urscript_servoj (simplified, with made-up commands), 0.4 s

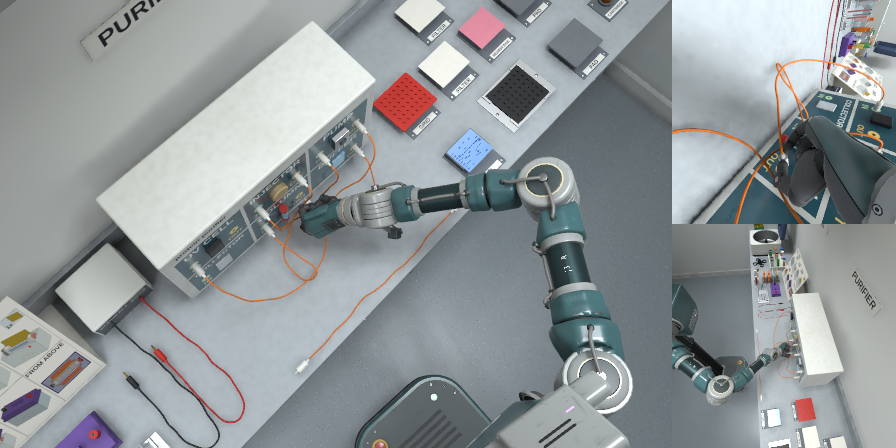R joints 78 41 -108 87 54 -18 -46, 659 -97 75, 77 -13 -62, -7 95 -29, 2, tips 17 34 107, 18 58 109, 6 45 63, -10 43 56, -22 41 51. Torso joints 796. Base. Camera 292 161 1483, 20 -19 -96, -66 -76 1
servoj([1.3581, 0.7079, -1.8836, 1.5214, 0.9495, -0.3213, -0.8073])
rq_move(249)
set_thumb([0.017, 0.034, 0.107])
set_index([0.018, 0.058, 0.109])
set_middle([0.006, 0.045, 0.063])
set_ring([-0.010, 0.043, 0.056])
set_little([-0.022, 0.041, 0.051])
set_torso([0.796])
set_base([0.000, 0.000, 0.0000])

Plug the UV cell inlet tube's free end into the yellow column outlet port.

servoj([1.3581, 0.6850, -1.9020, 1.4790, 0.9805, -0.2949, -0.8294])
rq_move(255)
set_thumb([0.019, 0.052, 0.097])
set_index([0.022, 0.040, 0.097])
set_middle([0.006, 0.046, 0.061])
set_ring([-0.010, 0.044, 0.055])
set_little([-0.022, 0.042, 0.050])
set_base([0.000, 0.000, -0.0004])
